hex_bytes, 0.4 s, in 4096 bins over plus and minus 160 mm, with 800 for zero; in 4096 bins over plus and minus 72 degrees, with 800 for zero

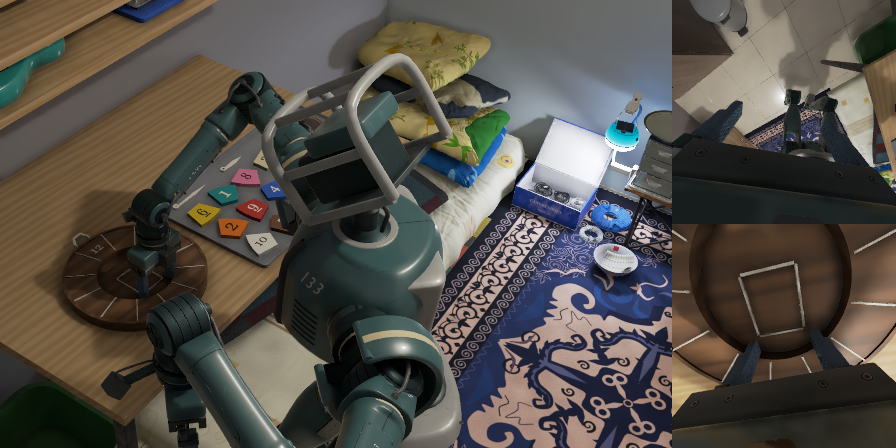R -294 1388 1386, -1 100 1, 54 0 84, 70. L -138 1025 749, 0 100 0, -21 0 98, 110. Base. Camera 1412, 4 65 76, 100 -6 0

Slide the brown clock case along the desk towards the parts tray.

5FE8057C680C7F88015BE800800800800800800000800800800
